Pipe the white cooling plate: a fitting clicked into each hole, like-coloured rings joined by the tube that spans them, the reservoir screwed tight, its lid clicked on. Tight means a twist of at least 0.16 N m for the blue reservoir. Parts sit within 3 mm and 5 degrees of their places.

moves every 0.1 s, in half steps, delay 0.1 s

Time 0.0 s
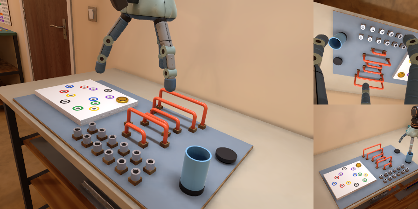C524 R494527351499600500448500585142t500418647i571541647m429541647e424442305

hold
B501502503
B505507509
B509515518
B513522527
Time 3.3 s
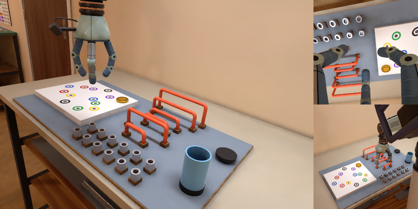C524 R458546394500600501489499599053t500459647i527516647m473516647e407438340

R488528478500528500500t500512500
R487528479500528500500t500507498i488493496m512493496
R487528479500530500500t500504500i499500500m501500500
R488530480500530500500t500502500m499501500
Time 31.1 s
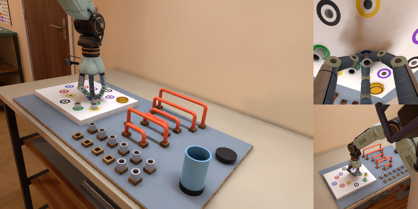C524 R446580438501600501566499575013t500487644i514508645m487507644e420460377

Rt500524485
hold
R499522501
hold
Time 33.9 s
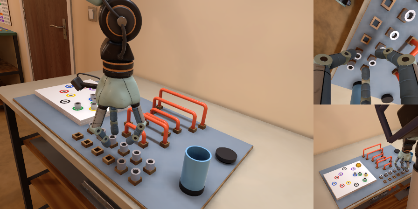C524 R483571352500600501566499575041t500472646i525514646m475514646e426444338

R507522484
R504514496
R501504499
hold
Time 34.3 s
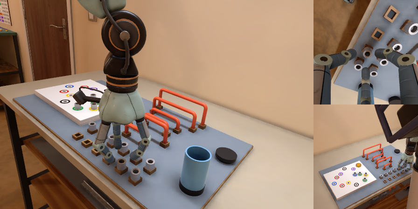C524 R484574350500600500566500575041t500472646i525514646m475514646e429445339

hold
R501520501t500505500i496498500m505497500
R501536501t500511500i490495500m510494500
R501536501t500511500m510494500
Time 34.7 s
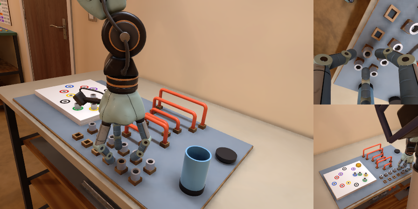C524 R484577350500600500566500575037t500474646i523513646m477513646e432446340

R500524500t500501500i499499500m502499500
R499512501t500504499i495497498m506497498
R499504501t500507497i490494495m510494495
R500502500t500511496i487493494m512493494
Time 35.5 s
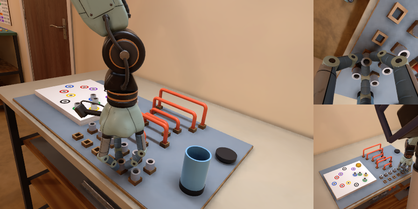C524 R484581350500600500566500575015t500485645i514508645m486507645e434448340

R499466504m510496496
R492454531i491495496
R484452565
R479462588
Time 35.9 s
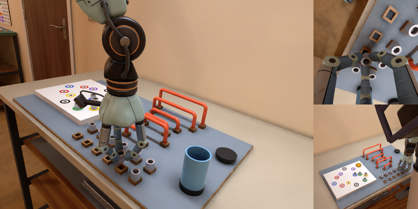C524 R483573354501600500566500575015t500485645i515508645m487507645e427444341

R476474599
R474482602
R475484604
R475488604
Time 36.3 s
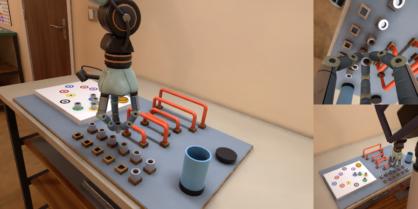C524 R478568376501600499566500575015t500485645i515508645m487507645e423444346

R474492605
R474496605
R475498607504500501500
R475500607
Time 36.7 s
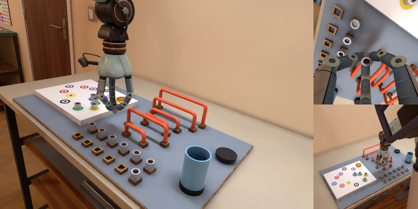C524 R472566399501600499566500575015t500485645i515508645m487507645e423448355

R475500604
R475502604
R475506604
R475510601i490496495m510497495
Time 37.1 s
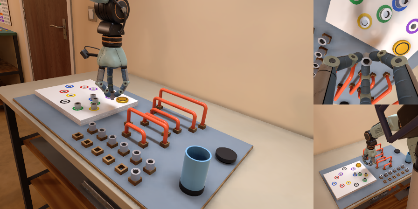C524 R466566422500600500566500575015t500485645i515508645m487507645e424454367

R475514598
R479518585
R483522570
R491524541
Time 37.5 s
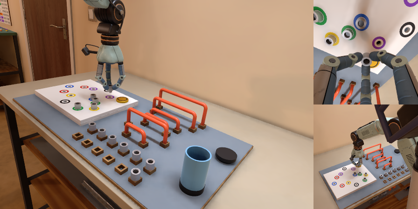C524 R461570442500600500566500575015t500485645i515508645m487508645e425463378

R497522517
R499512504
hold
R500500500
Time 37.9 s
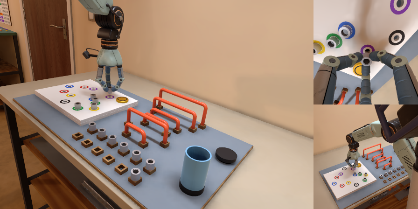C524 R460573446500600500566500575015t500485645i515508645m487508645e425465380

hold
R500502500
R501510501
R500518503
R501522501
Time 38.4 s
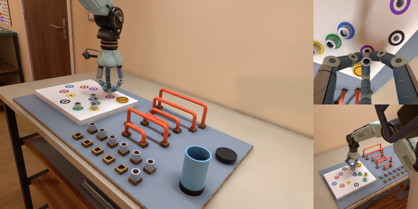C524 R460575446500600500566500575015t500485645i515508645m487508645e426467381

R500522500
R500516500
hold
Ri489496495m509496495
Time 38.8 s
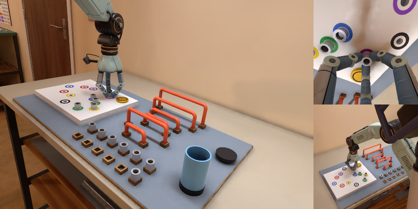C524 R460579447500600500566500575015t500485645i515508645m487508645e426468382

hold
Rt500508496i485495493m513494493
R500502500t500516491i475488484m523488485
R500508500t500523485i468483475m531484475
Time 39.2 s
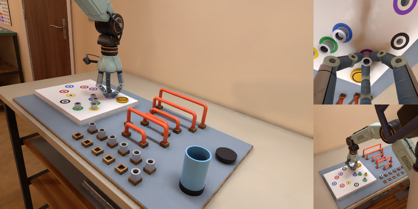C524 R460579447500600500566500575015t500485645i514508645m487507645e426468382

R500514500i468483474
R500518500i468482474m531485475
R500524500t500521487m531486476
R500526500i469482475
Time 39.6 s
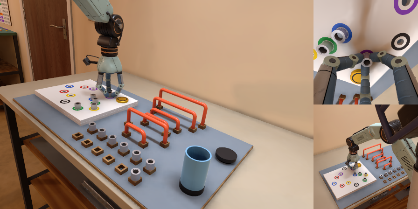C524 R460580447500600501566499575012t500487643i513509644m487506644e427469382

R500526500t500522487i470481476m530484477
hold
hold
R500510500t500512494i483490490m517492490
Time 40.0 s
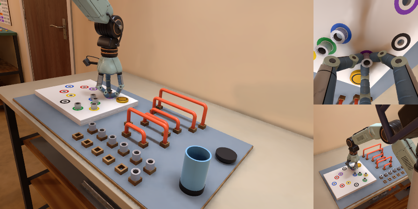C524 R460580447501600501566499575012t500487644i513508644m487505644e427469383

R499494499t500500499i499500500m501500500
R499480499t500498500i501501500m499501500
R501464493t500496500i503502500m497502500
R509452467t500490501i507504500m492506500
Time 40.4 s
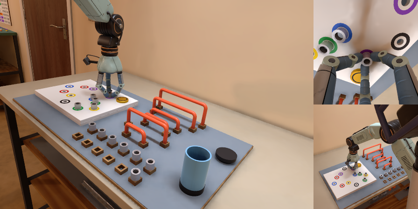C524 R460577447500600500566500575017t500485644i516510645m485506645e426466381

R519454437t500489502i508504501m491507502
R527464417t500491502m492506502
R529476406t500495501i504502501m495504501
R531484399t500497501m497502501
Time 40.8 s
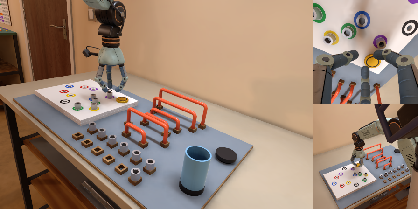C524 R465568432500600501566499575036t500474646i523514646m477512646e425456369

R531490399i502500501
R531492399497500500500
R532494400t500499500i501500500m500501500
R531496402
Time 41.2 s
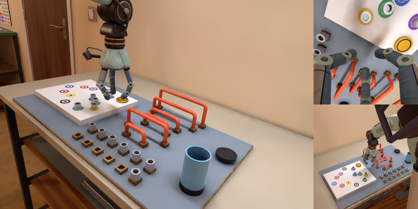C524 R472566410500600501566499575041t500472647i525514647m475514647e425449357

R529498400
R529500400
R531502399
R532504398
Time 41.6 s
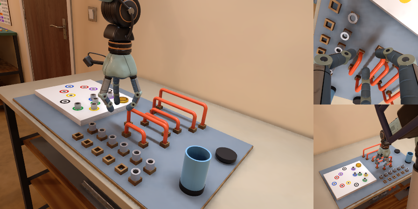C524 R479566388500600501566499575041t500471646i525514646m475514647e425446348

R534504399
R532506398
R529508400
R531512402
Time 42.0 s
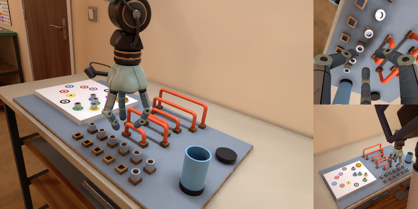C524 R486567365500600501566499575041t500471646i525514646m475514647e426444341

R531516405
R527520417
R520522433
R512524462
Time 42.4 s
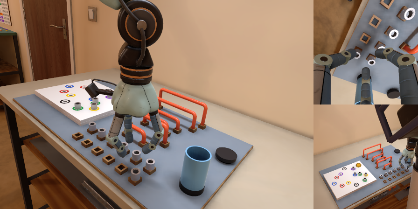C524 R492570346500600501566499575041t500471646i525514646m475514647e432446337

R505522483
R503512494
hold
hold
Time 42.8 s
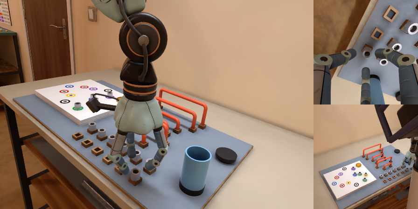C524 R493574342500600501566500575041t500471646i525514646m475514647e434447336

hold
R499520501t500511500i490495500m510494500
R501538501
R501534501t500512500i490494500m510494500
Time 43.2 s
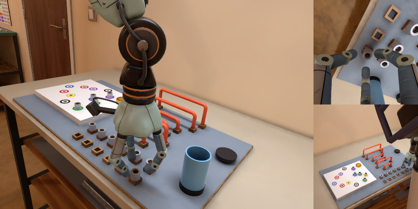C524 R493578342500600500566500575027t500479647i519511647m481511647e437449337

R500524500t500503499i496498498m504498498
R500512500t500506498i493495497m508495497
R500504500t500507496i489494494m511494494
Rt500507497m511494495
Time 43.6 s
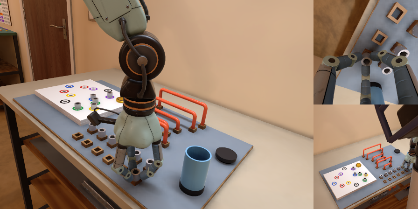C524 R493581342500600500566500575016t500485645i515508645m486508646e439450337

hold
hold
R500498500
R500484500
R496466504
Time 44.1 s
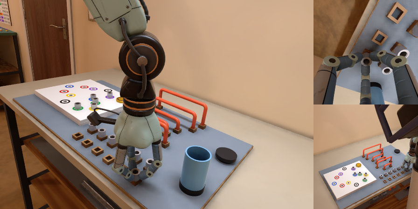C524 R493581342500600500566500575015t500485645i515508645m487507645e438450337

R478454526
R459452552
R445462569
R436476578
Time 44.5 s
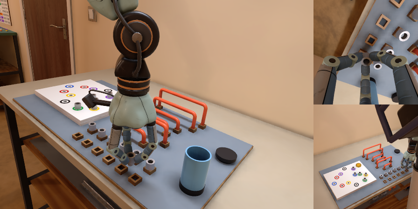C524 R487571350501600500566499575015t500485645i515508645m487507645e427444339

R436484580
R435486582
R432488585
R434492586
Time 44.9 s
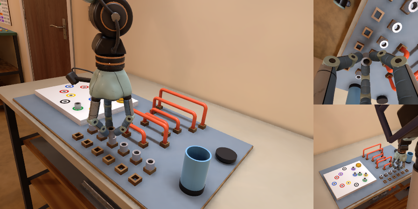C524 R472567367501600500566500575015t500485645i515508645m487507645e418441342

R432494585
R432496585
R432498585
R434498583
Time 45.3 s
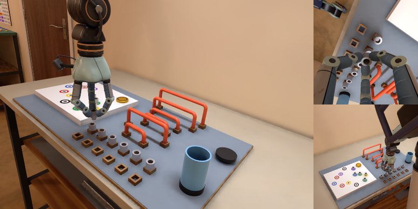C524 R458566386501600499566500575015t500485645i515508645m487507645e413441345

R432500585
R434502586
R434506586
R434506586
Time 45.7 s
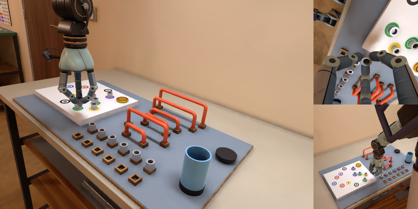C524 R443566404501600499566500575015t500485645i515508645m487507645e411442352

R434510583
R436514580
R443518570
R454522556
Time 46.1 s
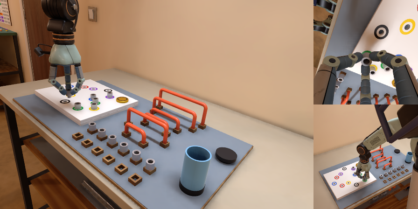C524 R429568421501600499566500575015t500485645i515508645m487507645e409447362

R474524533i490495495m510497495
R489522514
R497514506
hold
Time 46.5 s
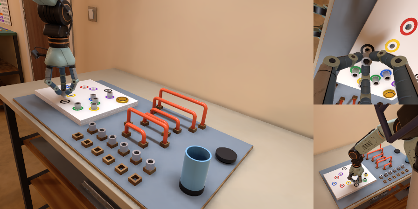C524 R424573428501600499566500575015t500485645i515508645m487508645e409450368

R500500500501500501500
hold
hold
R501510501
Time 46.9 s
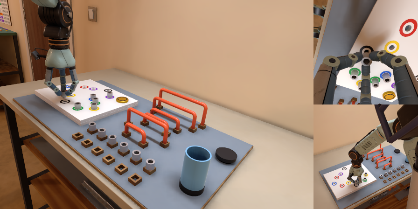C524 R424573428500600500566500575015t500485645i515507645m487508645e409449367

R503518500
R503522500
R500522500i489496495m509496495
R499514499
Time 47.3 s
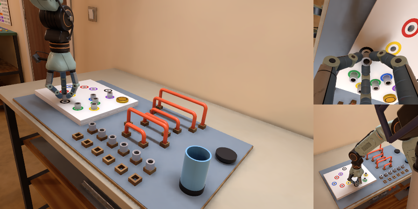C524 R424577428500600500566500575015t500485645i515507645m487508645e410451370

R500504500
R500500500
hold
Rt500508496i486494493m513494493
R500504500t500517491i476488484m523488484
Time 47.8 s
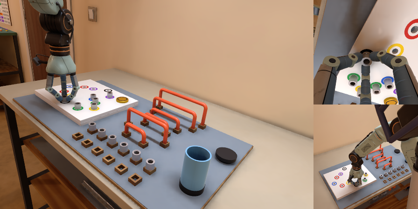C524 R424578428500600500566500575015t500485645i514508645m487508645e410452370

R500508500t500524485i468483475m531483475
R500514500i468483474
R500520500m531484476
R500522500i469482475m531486476
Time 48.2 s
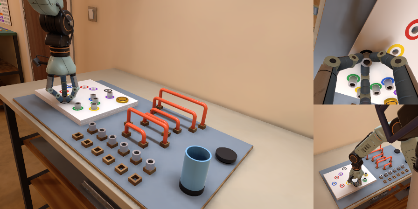C524 R424579428500600501566499575012t500487644i513509644m487505644e410452371

R500526500i470481476m531485476
R500524500m531485477
R500524500
hold
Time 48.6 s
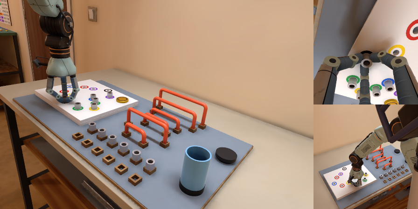C524 R424580428500600501566499575012t500487644i513509644m487504643e411452372

hold
R500508500t500518490i476485484m524489484
R499494499t500506497i491494496m509496496
R499480499t500499500i501500500m500501500
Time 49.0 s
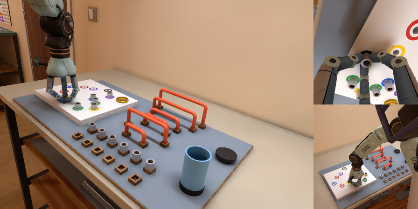C524 R424580428500600500566500575013t500487644i513509644m487504644e410452371

R503462494t500497500i502501500m498501500
R521444476t500495500i503501499m497502499
R540442453t500488501i508504500m491507501
R557458435i509504501m491508502
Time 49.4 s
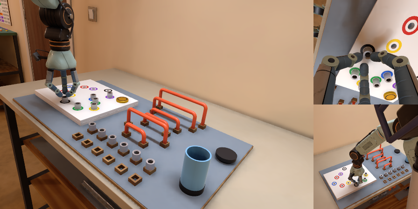C524 R427571424500600500566500575019t500483644i516510645m484505644e410447362

R568474424t500491502i507504502
R571488421499500499500i504502501m496504501
R569498420i502501501m498503501
R571506418
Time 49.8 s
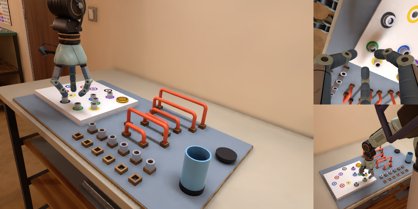C524 R442566408500600501566500575039t500472646i524514646m476513646e412442352

R569514420
R560524432i501500500
R546530450
R528532468
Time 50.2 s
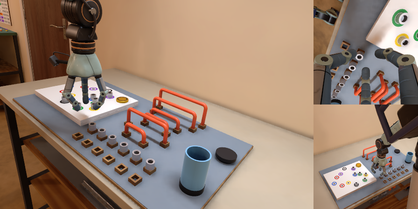C524 R455569392500600501566500575041t500472647i525514646m476514646e416443349

R511526486
R503514497
hold
hold
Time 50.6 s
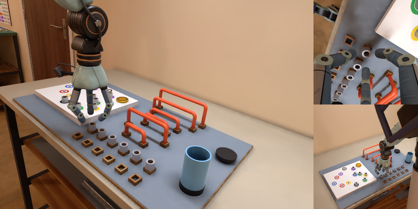C524 R458574389500600500566500575041t500472647i525514646m476514646e418444350

hold
R501520499t500512500i490494500m510494500
R500536497
R500534497t500511500i490494500m510494500
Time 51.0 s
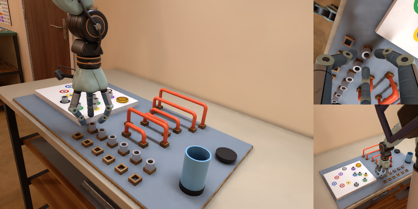C524 R458578389500600500566500575027t500480647i519511647m481511647e420445352

R499524499t500504498i495498498m504497498
R499514499t500506497i492496496m507496496
Rt500507497i490495495m509495495
Rt500503499i495497498m505497498
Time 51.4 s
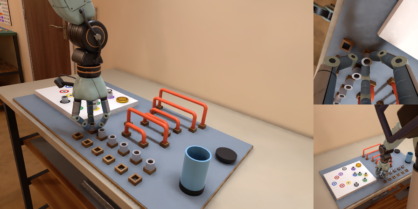C524 R458581389500600500566500575016t500486645i515508645m486508645e422447354

Rt500503499i494497498m506497498
Ri493496497
R500498500
R500484500
R499466504
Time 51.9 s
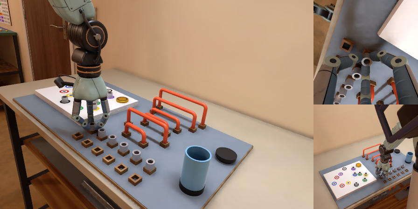C524 R458581389500600500566500575016t500485646i515508646m486508646e421446353

R483450526m507497497
R466444553i494497497
R453454574t500504498i493497497
R448470586t500505497i492496496m508496496
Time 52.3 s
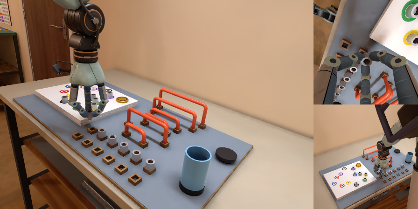C524 R451569399501600500566500575016t500485646i515508646m486508646e415443351

R444482593t500506497i490495495m509496495
R442488592m510495495
R441494593
R442500592
